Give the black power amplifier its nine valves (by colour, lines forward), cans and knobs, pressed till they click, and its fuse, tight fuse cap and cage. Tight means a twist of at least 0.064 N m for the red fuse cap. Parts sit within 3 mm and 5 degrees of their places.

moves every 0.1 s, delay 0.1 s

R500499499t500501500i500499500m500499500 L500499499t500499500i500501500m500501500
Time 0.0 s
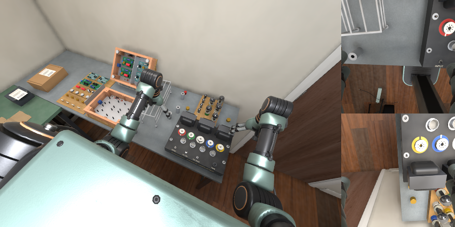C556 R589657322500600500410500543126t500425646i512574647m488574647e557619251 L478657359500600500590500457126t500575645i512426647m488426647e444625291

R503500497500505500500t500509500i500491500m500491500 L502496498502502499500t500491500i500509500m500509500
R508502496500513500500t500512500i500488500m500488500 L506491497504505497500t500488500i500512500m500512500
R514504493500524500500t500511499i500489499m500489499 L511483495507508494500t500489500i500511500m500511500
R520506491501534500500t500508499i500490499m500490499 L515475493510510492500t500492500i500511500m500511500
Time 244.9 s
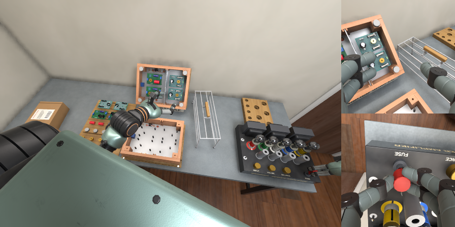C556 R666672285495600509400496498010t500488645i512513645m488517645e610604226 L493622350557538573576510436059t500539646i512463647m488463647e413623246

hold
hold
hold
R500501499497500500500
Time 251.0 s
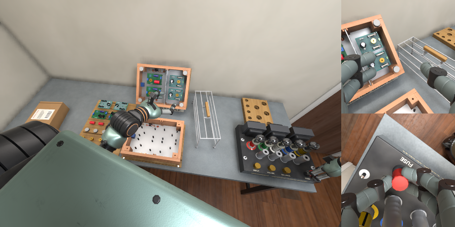C556 R665677285500600500413500452011t500486644i512512645m488515646e608605231 L493622350557538573576510436059t500539646i512463647m488463647e413623246

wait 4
R498496500
hold
Rt500528484i500479490m500474488
Rt500532480i500476488m500471486
Rt500535477i500473486m500469484
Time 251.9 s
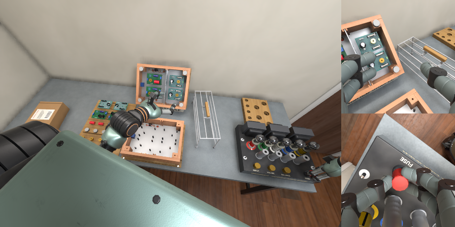C556 R665677285500600500413500452011t500486644i512512646m488515646e607605231 L493622350557538573576510436059t500539646i512463647m488463647e413623246

R499496500500504500500t500536475i500472485m500467483
R499496500500522500500
R499496500500542499500
R499496499500554499500
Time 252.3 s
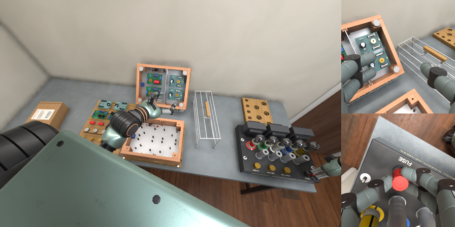C556 R665677285499600500405499470010t500486644i512512646m488515646e608605232 L493622350557538573576510436059t500539646i512463647m488463647e413623246

R499497500500556499500
R499497500500557499500
R499496500500557499500
R499496500500557499500
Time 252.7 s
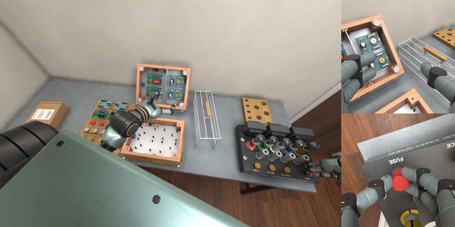C556 R665677285499600500412499547010t500486644i512512646m488515646e608605232 L493622350557538573576510436059t500539646i512463647m488463647e413623246

R499496500500557499500
R500496500500557499500
R500496500500557499500
R500496500499557499500
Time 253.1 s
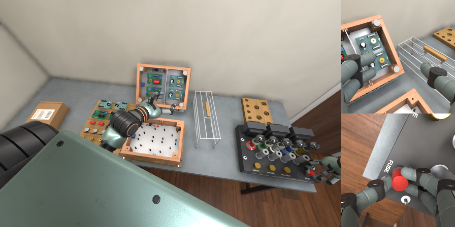C556 R665677285499600500473499596010t500486644i512512646m488515646e608606231 L493622350557538573576510436059t500539646i512463647m488463647e414623246

R501496500499556499500
R501497500500557499500
R501496500500556499500
R501496499499556499500
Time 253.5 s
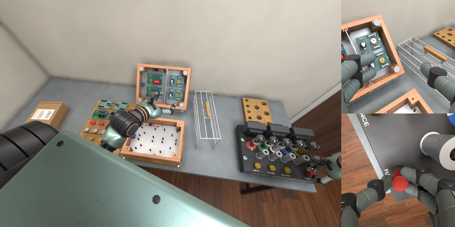C556 R664677285499600501551500586010t500486644i512511645m488515646e608606230 L493622350557538573576510436059t500539646i512463647m488463647e414623246

R501497499499555500500
R501497499500556500500
R501496499500557500500
R501496499499556500500
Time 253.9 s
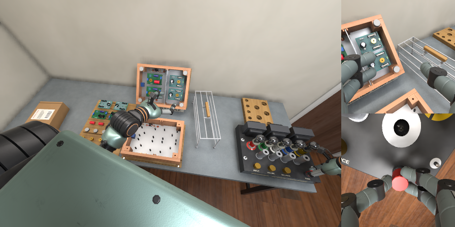C556 R664677285500600501597500524010t500486644i512511645m488515646e607606230 L493622350557538573576510436059t500539646i512463647m488463647e414623246

R501497498499556500500
R501497498500557500500
R500496498500554500500
R500496498500534500500
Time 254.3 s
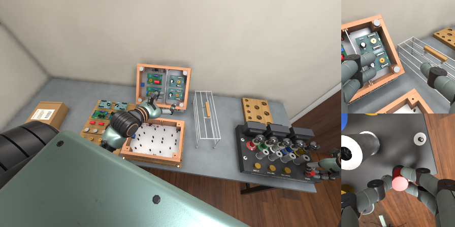C556 R664677285500600500585500447010t500486644i512511645m488515646e607606231 L493622350557538573576510436059t500539646i512463647m488463647e413623246

hold
R499496497500502500500
hold
Rt500528484i500479490m500474488
Rt500510496i500493497m500491497
Rt500499500i500501500m500501500
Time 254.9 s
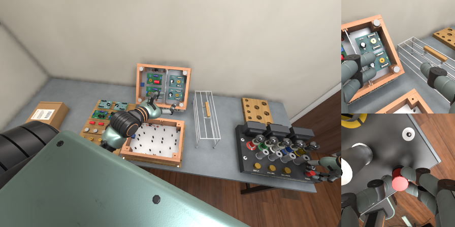C556 R664677285500600500572500431010t500486644i512511646m488515646e607606231 L493622350557538573576510436059t500539646i512463647m488463647e413623246

Rt500498500i500502500m500502500
R499497498t500498499i500503500m500503500
Rt500498499i500503500m500504500
Rt500494500i500509500m500507500
